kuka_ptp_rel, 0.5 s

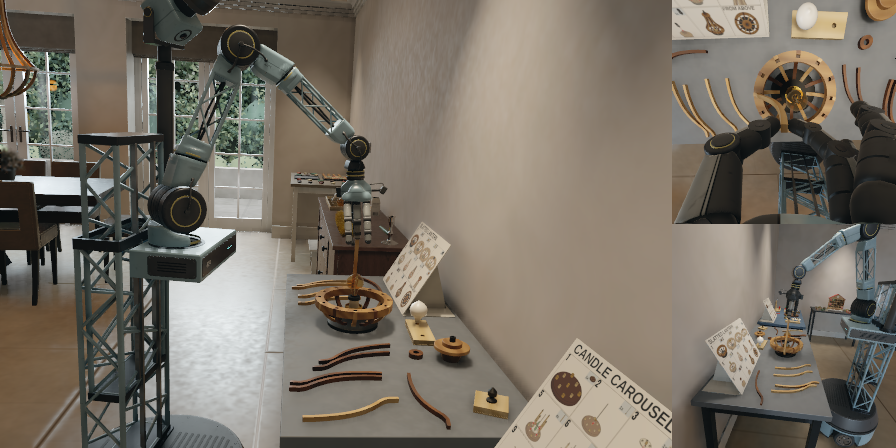R joints -44 17 -21 116 7 43 104, 580 239 309, 9 1 -100, 10 -100 0, 9, tips 0 -17 176, 30 95 176, 0 15 177, -30 95 176. Torso joints 493. Base. Camera 655 -1475 674, -8 98 -20, 99 10 5

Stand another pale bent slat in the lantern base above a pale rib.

PTP_REL {A1 -0.10, A2 -1.59, A3 -0.38, A4 -0.88, A5 -0.85, A6 2.35, A7 0.33}
GRIP(14.3)
SET_thumb({thumb_x 0.0, thumb_y -0.1, thumb_z 0.1})
SET_index({index_x 0.0, index_y 24.0, index_z -15.6})
SET_middle({middle_x 0.0, middle_y -0.4, middle_z -0.4})
SET_ring({ring_x 0.0, ring_y 25.2, ring_z -15.9})
